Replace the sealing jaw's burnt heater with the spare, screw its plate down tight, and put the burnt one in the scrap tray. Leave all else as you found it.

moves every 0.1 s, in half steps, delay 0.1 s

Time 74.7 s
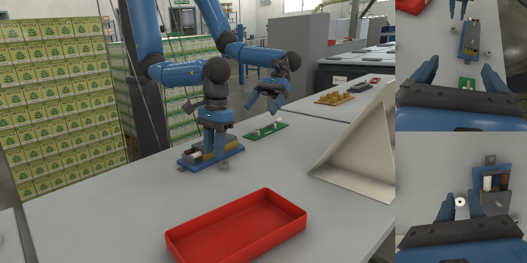C521 R500586422486598489433499574026e456529490 L542571470438558447435500576094e527518559

R400466456465506540500 L410500458497502503500
R401466458465506540500 L413498459498502504500
R407466458465506540500 L420498461498502504500
R429472469472504532500 L437500469497502503500
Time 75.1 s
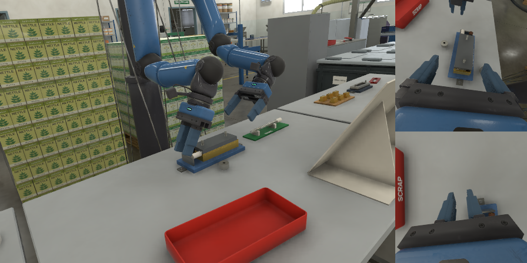C521 R479579413458585467436499577026e452529494 L522571460435556448437499578094e519520557

R453480479481502521500 L459500480
R475490489491500511500 L482498491
L494498500
hold
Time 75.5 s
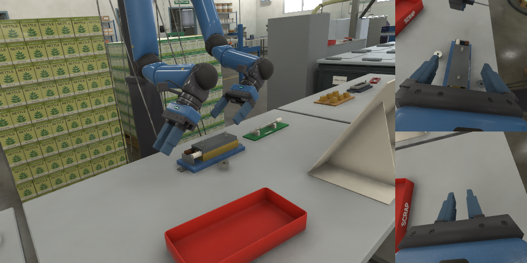C521 R467574408445571456438500578026e450529496 L512571455434555448438500578094e516520555

hold
L488512492500500500480
L473524481
L460536471
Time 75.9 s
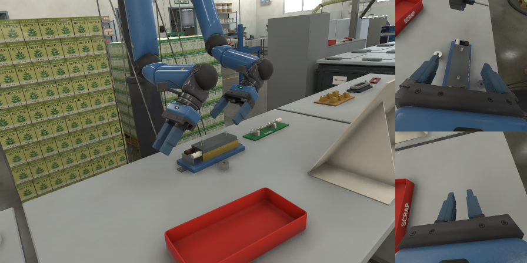C521 R467574408445571456438500578026e450529496 L511572455434555448438500578094e516520555

L455546465
L465552474
L484548487
R500500500 L496534498
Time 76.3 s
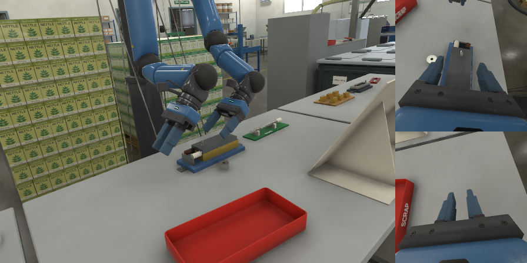C521 R467574408445571456438500578026e450529496 L503581448434555448438499578074e516515547

L501520502
hold
L501502502
hold
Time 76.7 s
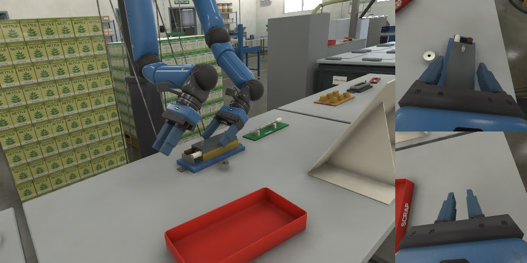C521 R467574408445571456438500578026e450529496 L502587448434554448438500578074e517512542

L498500501500500500471
hold
L500500500
hold
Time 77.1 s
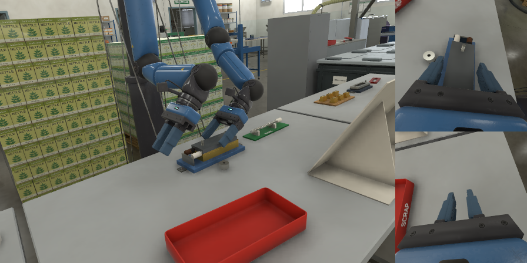C521 R467574408445571456438500578026e450529496 L502587448434555448438500578074e517513543

hold
hold
hold
hold
L500486500
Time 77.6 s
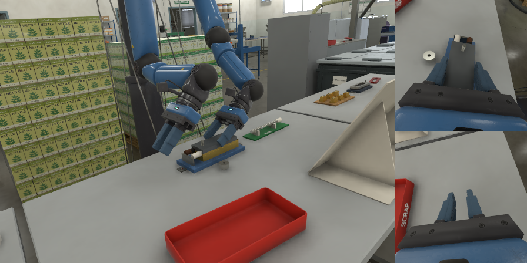C521 R467574408445571456438500578026e450529496 L502587448434555448438500578058e517513542

L500470500
L500448500
L504432502
L528428505500498500500
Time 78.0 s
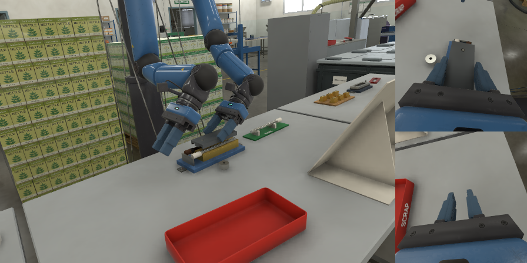C521 R467574408445571456438500578026e450529496 L502581448435555448438500578058e515516547

L556434508500494500500
L583448511500492500500
L601460514500490500500
L609464515500488500500
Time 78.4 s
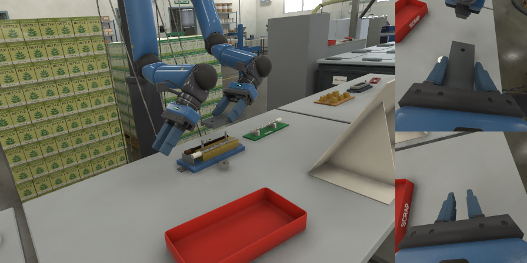C521 R467574408445571456438500578026e450529496 L514567450437556446435500576058e517518553

L609466515502488499500
L608466516502488499500
R501498504 L608466516502488499500
R508500519 L608464516502490499500
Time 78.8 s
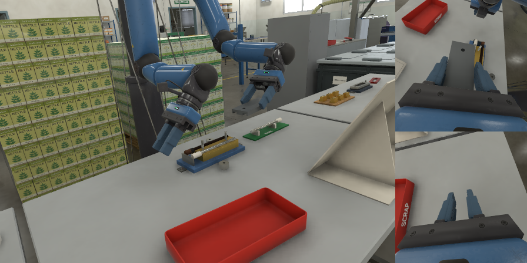C521 R467574408445571456438500578026e450529496 L538560454442556441428500569058e526516553

R519502541502500499500 L608466516502490499500
R534502571502500496500 L608466516502488499500
R543502594502500496500 L609466518500488497500
R545506603503500497500 L606466517500488497500
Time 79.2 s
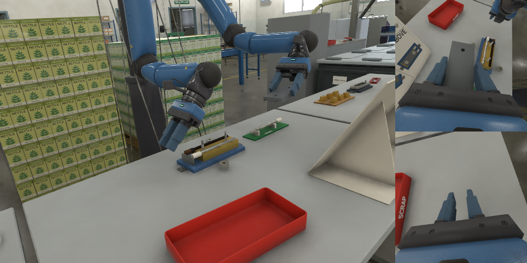C521 R472575417446572457438500578026e447529499 L562552457448558437422499563058e537510552

R543512597505502496500 L601466517502488499500
R529528565 L578472512502492499500
R513538528 L553482507502494499500
R504528507502500499500 L525492502
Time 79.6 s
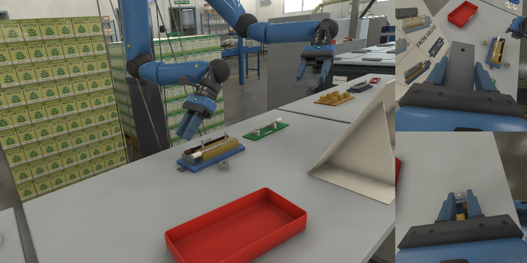C521 R480578436447574458438500578026e442528500 L583546461454558433418500557058e549501550

hold
L498498501
hold
hold
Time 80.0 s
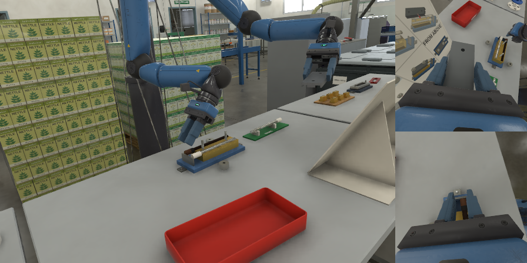C521 R481581437447574458438500578026e442528499 L587545461455559433417500556058e551500550

hold
hold
hold
R500500500
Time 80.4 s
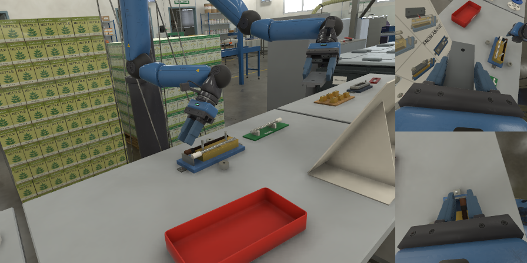C521 R481581437447574458438500578026e442528499 L587545461455559433417500556058e551500550

hold
hold
R498510501500500500497
R498524501
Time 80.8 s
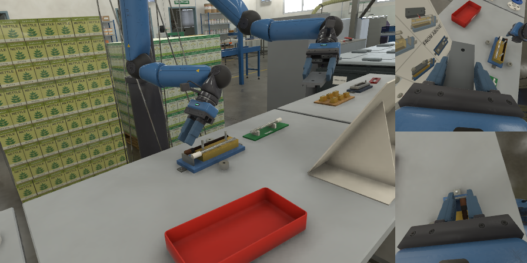C521 R481582437447574458438500578026e442528499 L587545461455559433417500556058e551500550

R500532500
R500534500
R500528500
R498516501
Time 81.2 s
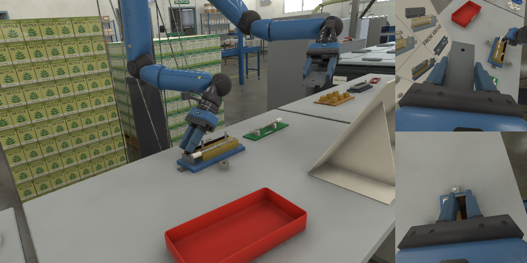C521 R481589437447574458438500578023e443528499 L587545461455559433417500556058e551500550

hold
hold
R500500500500500500477
hold
hold
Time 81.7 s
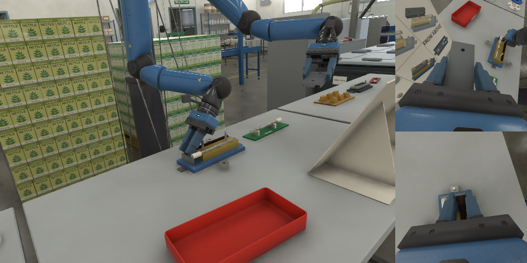C521 R481590437447574458438500578023e443529499 L587545461455559433417500556058e551500550

hold
hold
hold
hold
hold
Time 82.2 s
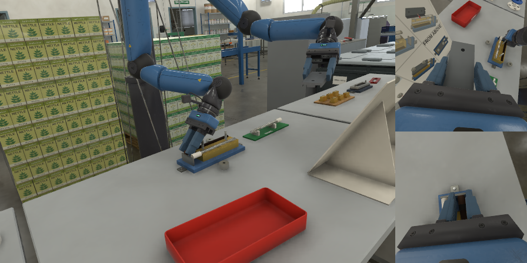C521 R481590437447574458438500578017e443529499 L587545461455559433417500556058e551500550

hold
hold
R498486501
R498472501
R500454500
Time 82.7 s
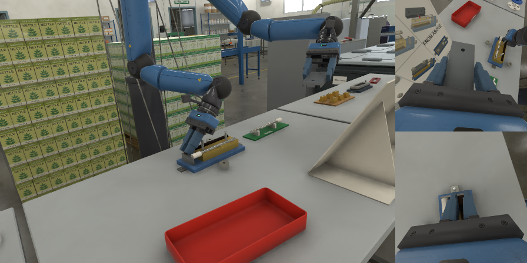C521 R481589437447574458438500578015e443528499 L587545461455559433417500556058e551500550

R500438497
R501432476
R504436449500502500500
R508448423500504500500
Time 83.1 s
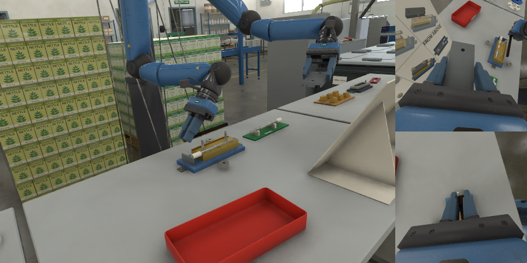C521 R481577435448574458438500578015e443528499 L587545461455559433417500556058e551500550

R509462403500504500500
R509466396500504500500
R510466397498504501500
R510466397498504501500
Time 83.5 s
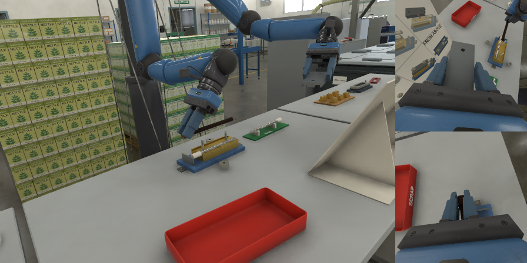C521 R483567415446575461441499580015e455529491 L587545461455559433417500556058e551500550

R510466397499504498500
R510466397499504498500
R510466397
R511466399500502500500
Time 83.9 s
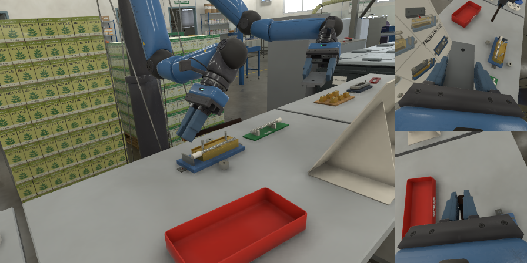C521 R485560392445574462444500583015e467526476 L587545461455559433417500556058e551500550

R511466399499504498500
R511466396499504498500
R511466396499504498500
R510468400
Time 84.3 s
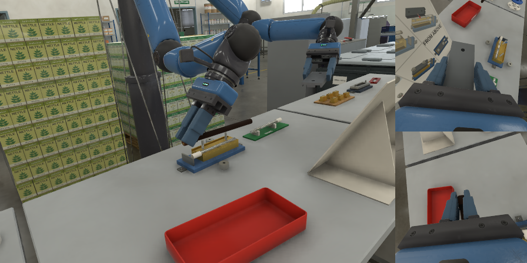C521 R487553369443574464446500584015e476518457 L587545461455559433417500556058e551500550

R509470406499502498500
R509474427500502500500
R507482452
R505492478500500497500
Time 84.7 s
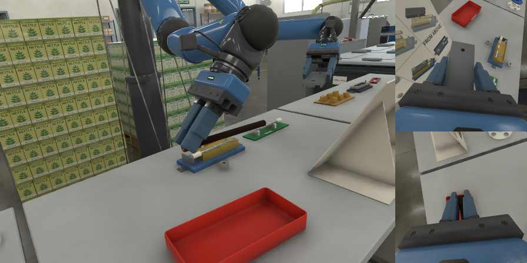C521 R489547349442574466448499586015e483504439 L587545461455559433417500556058e551500550

hold
hold
hold
hold
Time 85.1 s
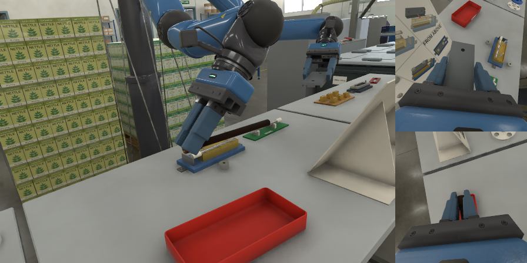C521 R489546346443574466448500586015e484501437 L587545461455559433417500556058e551500550

R500504500e502506499 L500504500e500506500
R500516500e502518499 L500516500e500518500
R500530500e500532500 L498530501e500532500
R500540500e500540500 L498540501e500538500
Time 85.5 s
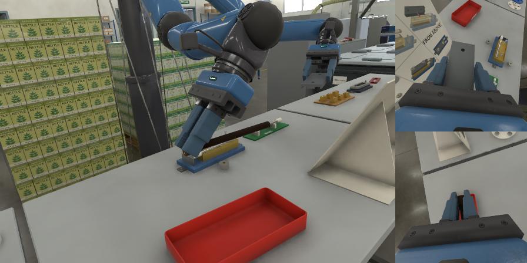C521 R489548346443574466448500586015e484503437 L587547461455559433417500556058e551501550

R500550503e500540500 L500548500e502538499
R500548503e500540500 L500546500e502536499
R500538500e500538500 L498538501e500538500
R500534500e500538500 L498534501e500540500
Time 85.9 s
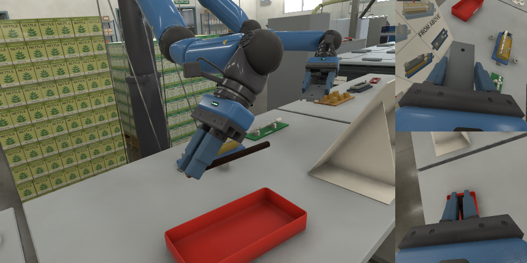C521 R490558347442574466449500586015e484512437 L587557461455559433417500556058e551510549

R498536501e500540500 L500536503e500540500
R498538501e500540500 L501538502e500540500
R498538501e500540500 L500538500e500540500
R500538500e500540500 L500536500e500540500
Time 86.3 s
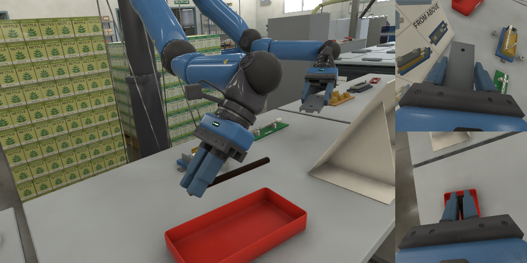C521 R489567347443574466448500586015e484520437 L587566461455559433417500556058e551518550

R500538500e500540500 L498538501e500540500
R500536500e500540500 L498536501e500540500
R498536501e500540500 L498536501e500540500
R498536501e500540500 L498536501e500540500
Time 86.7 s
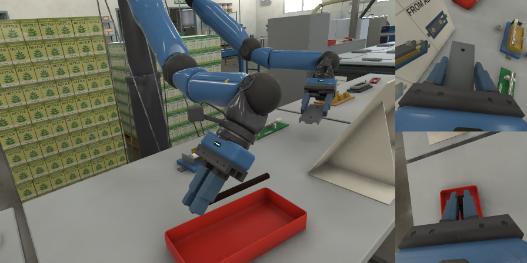C521 R490576346443574466448500586015e484529437 L587575461455559433417500556058e551527550

R498534501e500540500 L501532502e500540500
R500524500e500540500 L501524502e498542501
R501512502e500524500 L498512501e498526501
R500502503 L498502501e500508500
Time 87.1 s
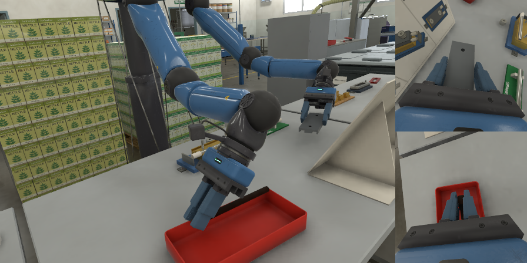C521 R490583346443574466448500586015e484538437 L587582461455559433417500556058e551536550

hold
hold
hold
R498502501
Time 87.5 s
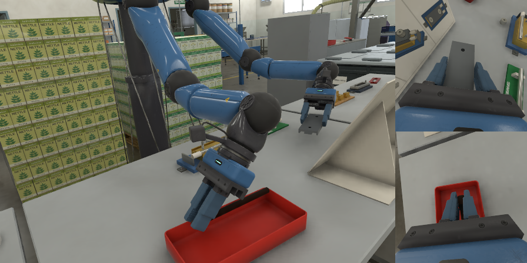C521 R490583347443574466448500586015e484539437 L587582461455559433417500556058e551537550

R494512500500504500500
R492526499500506500500
R493546501
R497558503
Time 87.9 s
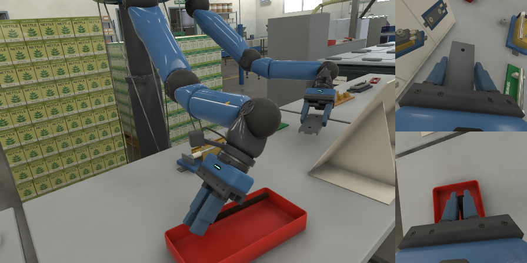C521 R489586346441574467451500587015e484538436 L587582461455559433417500556058e551537550

R500546503
R501526502499500498517
R500510500
hold
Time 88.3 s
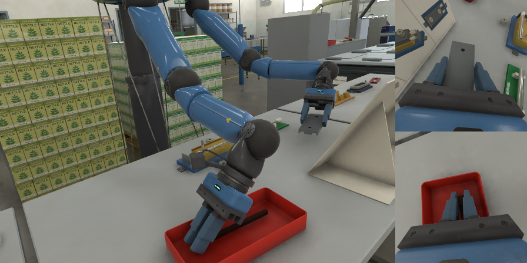C521 R488596347441574467451500587015e485537435 L587583461455559433417500556058e551537550

hold
hold
hold
hold
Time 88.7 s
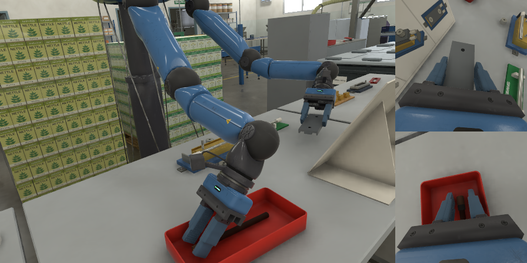C521 R488597347442574467451500587032e485537435 L587582461455559433417500556058e551537550

hold
R498492501e500492500 L498490501e500492500
R500480500e500480500 L498478501e500480500
R500466500e500466500 L498466501e500468500
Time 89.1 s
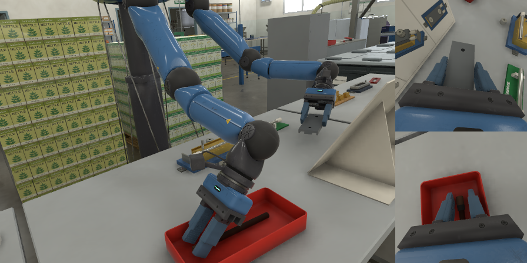C521 R488596347442574467451500587032e485536435 L587582461455559433417500556058e551537550

R500456503e500462500 L498456501e500460500
R500448503e500462503 L498446501e500458500
R498450501e498462501 L498448501e500460500
R498456501e500460500 L500456500e500460500
